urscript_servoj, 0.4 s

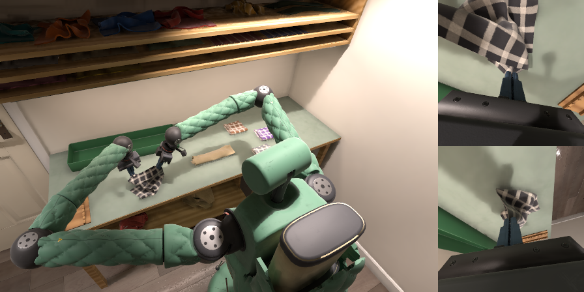R joints 108 10 -100 108 95 -52 21, 608 286 123, 10 45 -89, -98 21 0, 2. L joints 108 72 -105 118 92 -86 56, 663 421 75, 7 -1 -100, -19 98 -2, 2. Torso joints 456. Base. Camera -263 420 1045, 64 -36 -68, -45 -89 4
servoj([1.8873, 0.1798, -1.7505, 1.8908, 1.6533, -0.9115, 0.3713]) # right
rq_move(250) # right
servoj([1.8805, 1.2614, -1.8405, 2.0645, 1.6131, -1.4937, 0.9844]) # left
rq_move(250) # left
set_torso([0.456])
set_base([0.000, 0.000, 0.0000])

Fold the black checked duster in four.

servoj([1.9903, 0.1727, -1.7864, 1.8645, 1.6571, -1.0280, 0.5623]) # right
rq_move(255) # right
servoj([1.9424, 1.2921, -1.8114, 2.0616, 1.5866, -1.4884, 1.1917]) # left
rq_move(255) # left
set_torso([0.455])
set_base([0.000, 0.000, 0.0001])
